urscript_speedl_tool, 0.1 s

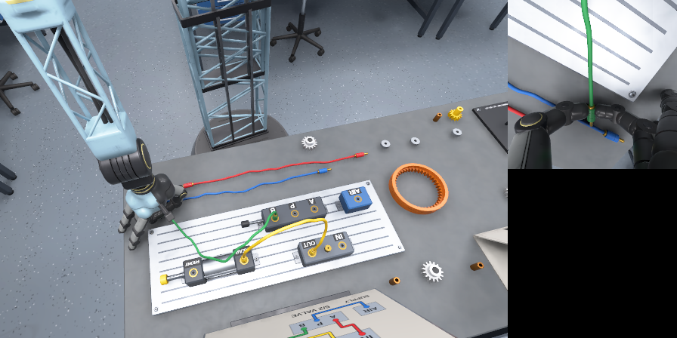R -266 775 315, 1 100 0, -78 1 -63, 6, tips 0 -17 157, 30 117 163, 0 12 158, -30 118 163. Base. Camera 781, -1 86 51, 100 2 0

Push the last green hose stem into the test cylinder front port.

speedl(in_tool([0.000, 0.000, 0.000, 0.00, 0.00, 0.00]), a=5)
rq_move(254)
set_thumb([0.000, 0.000, 0.000])
set_index([0.000, 0.000, 0.000])
set_middle([0.000, 0.000, 0.000])
set_ring([0.000, -0.023, 0.018])
set_base([0.000, 0.000, 0.00])
